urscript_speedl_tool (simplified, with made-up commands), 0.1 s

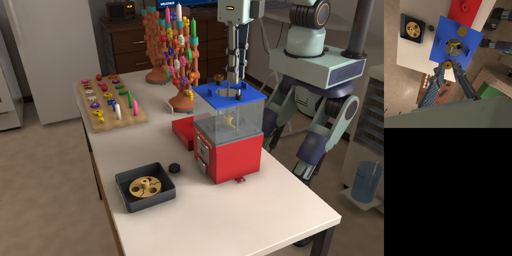R 97 273 721, -1 100 -1, 52 1 86, 23. Base. Camera 578, -1 51 86, 100 3 0

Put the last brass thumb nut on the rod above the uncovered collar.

speedl(in_tool([-0.014, 0.007, 0.031, 0.00, -0.02, -0.11]), a=5)
rq_move(232)
set_base([0.000, 0.000, 0.00])
